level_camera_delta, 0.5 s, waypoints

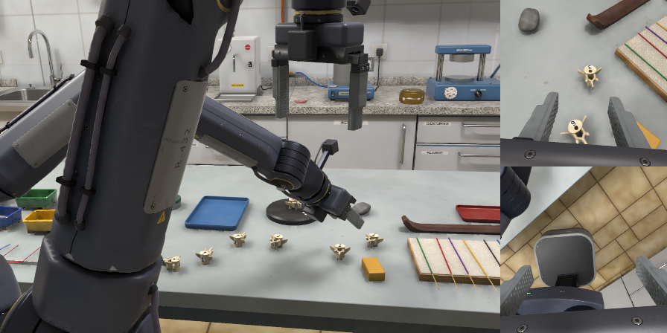R 87 141 639, 0 100 0, 74 0 -68, 110. L 186 416 892, 57 68 46, 63 1 -78, 53. Camera 506, -1 32 95, 100 3 0

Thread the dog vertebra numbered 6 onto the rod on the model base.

R500500500500500500500 L491507501499544500500
